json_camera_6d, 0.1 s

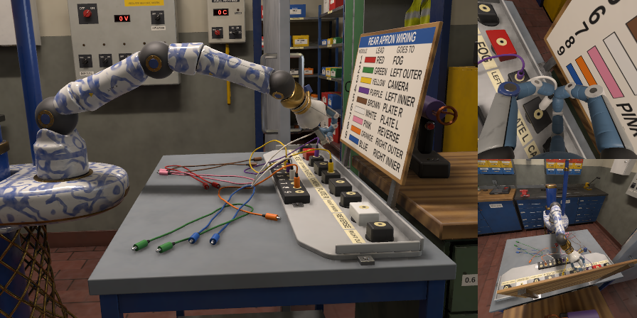R 270 -77 1321, 64 46 61, 65 10 -75, 3, tips 0 -14 133, 2 2 133, -10 7 132. Base. Camera 1203, -3 -97 -22
{"arm": {"position": [0.270, -0.077, 1.321], "rotation": [0.410, -0.881, 0.236, 0.650, 0.100, -0.754], "gripper": 0.003, "thumb": [0.000, -0.014, 0.133], "index": [0.002, 0.002, 0.133], "middle": [-0.010, 0.007, 0.132]}, "base": [0.000, 0.000, 0.000]}

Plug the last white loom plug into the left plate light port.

{"arm": {"position": [0.277, -0.063, 1.326], "rotation": [0.403, -0.884, 0.239, 0.648, 0.091, -0.756], "gripper": 0.000, "thumb": [0.000, -0.011, 0.131], "index": [-0.002, -0.001, 0.130], "middle": [-0.008, 0.005, 0.131]}, "base": [0.000, 0.000, 0.000]}
